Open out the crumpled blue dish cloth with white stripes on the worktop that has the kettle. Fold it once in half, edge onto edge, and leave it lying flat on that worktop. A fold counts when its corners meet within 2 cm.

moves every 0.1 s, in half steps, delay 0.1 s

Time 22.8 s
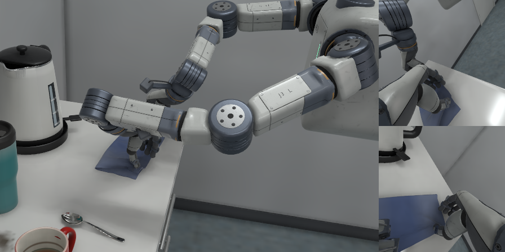C530 R493654508495600498450500586035t515522624i521572625m504572625r488572621l472574609e530588548 L490652469510599514441517421033t515478624i521429625m504429625r487428622l472426609e529603429

R500510500 L501512498
R500510500 L501512498
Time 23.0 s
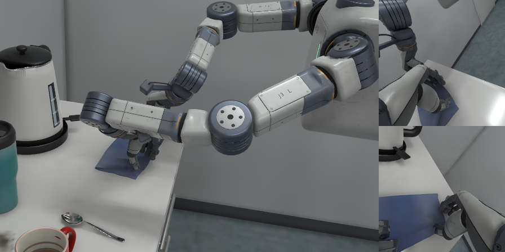C530 R493655508495600497450500586035t515522624i521572625m504572625r488572621l472574609e530588548 L490653469510599514441517421033t515478624i521429625m504429625r487428622l472426609e529603429

R500506500 L499508498
hold
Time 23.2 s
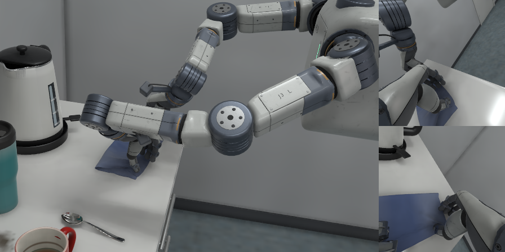C530 R493656508495600497450500587035t515522624i521571625m504572625r488572621l472574609e530589548 L490654469510599514441517421033t515478624i521429625m504429625r487428622l472426609e530603429

hold
hold
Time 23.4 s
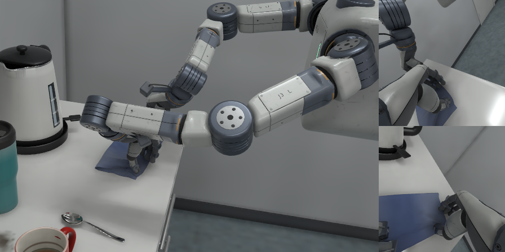C530 R493656508495600497450500586035t515522624i521572625m504572625r488572621l472574609e530589548 L490654469510599514441517421033t515477624i521429625m504429625r487428622l472426609e529603429

L499500496
L498500492
L497500490
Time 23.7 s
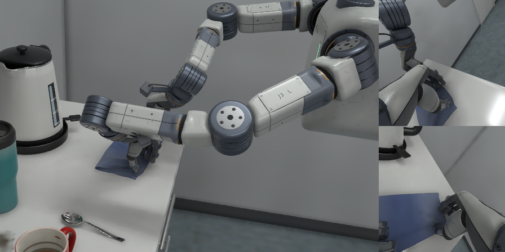C530 R493656508495600497450500586035t515522624i521572625m504572625r488572621l472574609e530589548 L490654469510599514441517421033t515477624i521429625m504429625r487428622l472426609e529603429

L499502490
Rt501501500 L500502492
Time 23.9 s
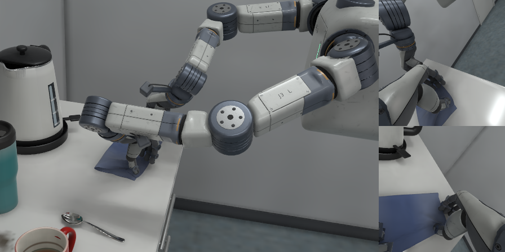C530 R493656508495600497450500586035t515522624i521572625m504572625r488572621l472574609e530589548 L489654467510599514441517421033t515477624i521429625m504429625r487428622l472426609e530603429

Ri499499501 L498502492t500501500
hold
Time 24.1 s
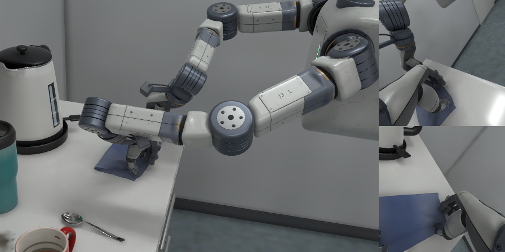C530 R493656508495600497450500586035t515522624i521572625m504572625r488572621l472574609e530589548 L489654467510599514441517421033t515477624i521429625m504429625r487428622l472426609e529603429

hold
L500500500
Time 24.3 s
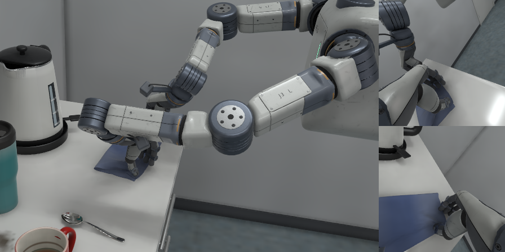C530 R493656508495600497450500586034t515522624i520571626m504572625r488572621l472574609e530589548 L489654466510599514441517421033t515477624i521429625m504429625r487428622l472426609e529603429

hold
Ri500500499 L500500500t501502500
R500496500 L500490500
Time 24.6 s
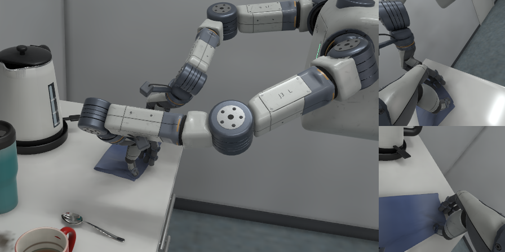C530 R493656508495600498450500586034t515522624i520571626m504572625r488572621l472574609e530589548 L489654466510599514441517421033t515477624i521429625m504429625r487428622l472426609e529603429

R501484502t500494500i501506499m500505500r500506500l500506500 L500478500t501508500i500494500m500494500r500494500l500494500
R501472504t500486500i501515500m500513500r500513500l500513500 L499468498t500513500i500487500m500487500r500488500l500487500
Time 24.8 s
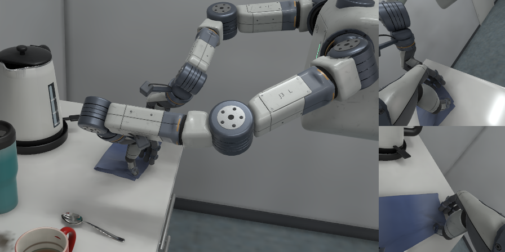C530 R493654508495600498450500586036t515522624i521572625m504573625r488573621l472575609e530588548 L489652466510599514441517421037t516480624i521428626m504428625r487427622l472425609e530602428

R504462505t500494500i500506500m500505500r500505500l500505500 L500462494t499505500i500495500m500495500r500495500l500495500
R512454513500496500500t500487500i500512500m501512500r500512500l500511499 L503456482500496500500t499511500i500488500m500488500r500488500l500489499
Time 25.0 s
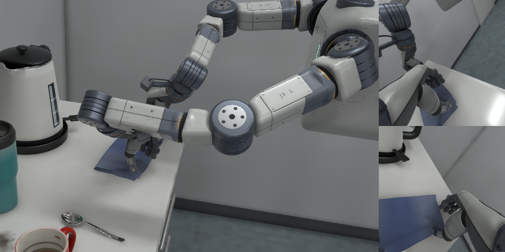C530 R493649509495600497449500586052t515513624i521581625m504580625r488581621l472582609e530586549 L489647465510599514441517421052t515487624i521420626m504420625r487420622l472417609e530601426

R521446525500494500500 L507450473498494501500
R534442534499490498500m500508500e504448551 L514446461498490501500e519480449
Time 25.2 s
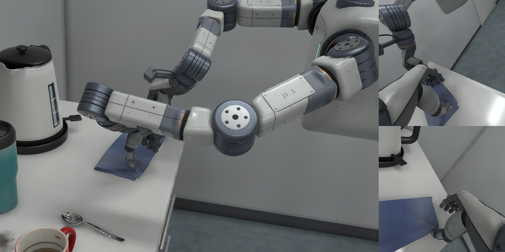C530 R495644511495600497448500585065t515507625i521587625m504587625r487587622l472590609e530582554 L490642462509599513443516419064t515493624i521413626m504414626r487413622l472410609e531600423

R545442542501488498500 L517446450496486501500
R554442545502486499500e516412552 L522448442496486501500
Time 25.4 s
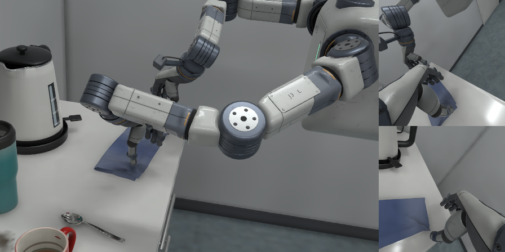C530 R500638516496600497444500583070t515504624i521589625m504589625r487589621l472591608e531576560 L492636457508599512447515416069t515495624i521411626m504411625r487411622l472409608e534597416

R556444547502486499500e525392547 L522448442497486503500
R552450548501488498500e532414547 L520452445497486503500
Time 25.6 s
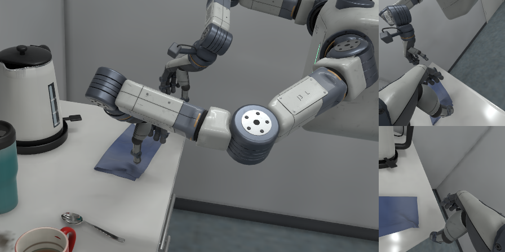C530 R506631521495600497439499579070t515504624i521589625m504589625r487589621l472591608e534564566 L494631450506599511452513413069t515495624i521411626m504411625r487411622l472409608e538595410

R544458540501490498500e529450546 L516460454496488501500
R531468531501492498500 L511472466498490501500
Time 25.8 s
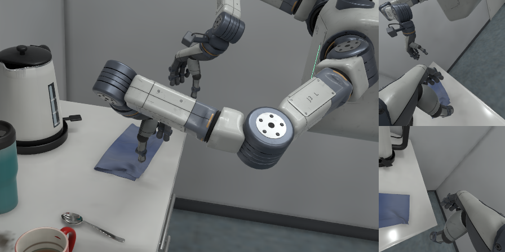C530 R511627525496600497436499577070t515504624i521589625m504589625r487589621l472591608e537558571 L496626445505599510456511411069t515495624i521411626m504411625r487411622l472409608e541593406

R522480519501494498500 L508480477498494501500
R511490509 L503492489
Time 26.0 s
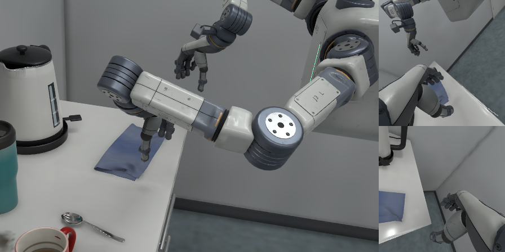C530 R514624528497600498434500575070t515504624i521589625m504589625r487589621l472591608e539556574 L497624442504599510458510410069t515495624i521411626m504411625r487411622l472409608e543592404

L499498498
hold
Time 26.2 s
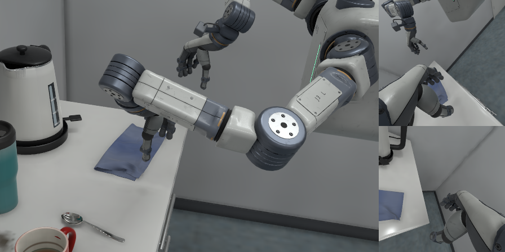C530 R514624528497600498434500575070t515504624i521589625m504589625r487589621l472591608e539556574 L497623442504599509458510410069t515495624i521411626m504411625r487411622l472409608e543592404

L500500500
hold
L500500500500498500500
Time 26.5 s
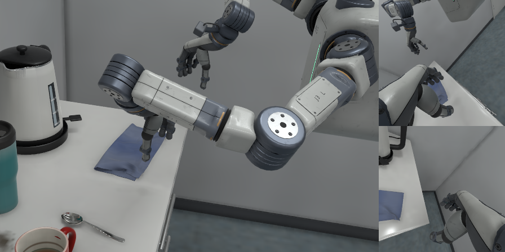C530 R514624528497600498434500575070t515504624i521589625m504589625r487589621l472591608e539556574 L497623442504599509458510410069t515495624i521411626m504411625r487411622l472409608e543592404

hold
hold
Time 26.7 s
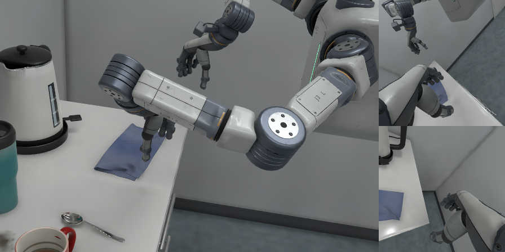C530 R514624528497600498434500575070t515504624i521589625m504589625r487589621l472591608e539556574 L497623442504599509459510409069t515495624i521411626m504411625r487411622l472409608e543592404

hold
hold
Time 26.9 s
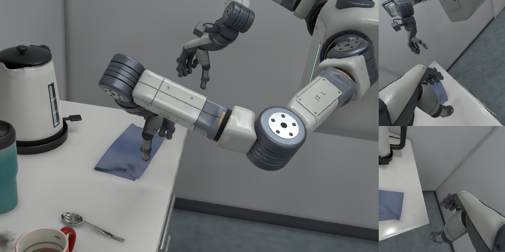C530 R514624528497600498434500575070t515504624i521589625m504589625r487589621l472591608e539556574 L497623442504599509459510409069t515495624i521411626m504411625r487411622l472409608e543592403

hold
hold
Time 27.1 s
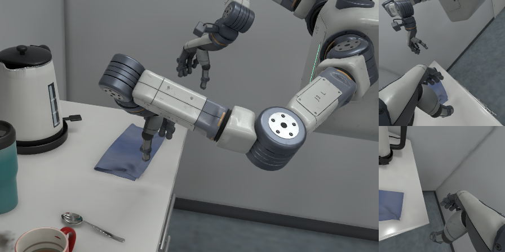C530 R514624528497600498434500575070t515504624i521589625m504589625r487589621l472591608e539556574 L497623442504599509459510409069t515495624i521411626m504411625r487411622l472409608e543592403

hold
hold
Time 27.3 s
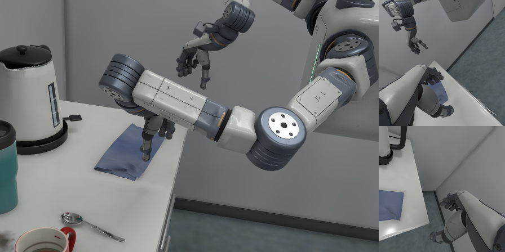C530 R514624528497600498434500575070t515504624i521589625m504589625r487589621l472591608e539556574 L497623442504599509459510409069t515495624i521411626m504411625r487411622l472409608e543592403

done
